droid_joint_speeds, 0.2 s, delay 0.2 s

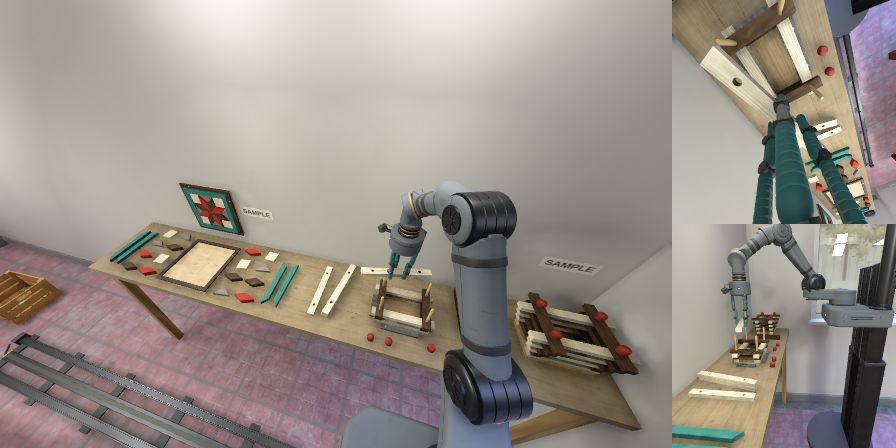R joints 8 -30 31 96 -16 61 81, 574 120 219, 0 1 -100, -97 -24 0, 40. Torso joints 873. Base. Camera 22 191 868, 74 21 -64, 27 -96 0

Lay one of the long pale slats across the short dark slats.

[0.08, 0.05, 0.01, 0.16, 0.06, -0.22, 0.25, 0.76, 0.000, 0.000, 0.000, 0.00]
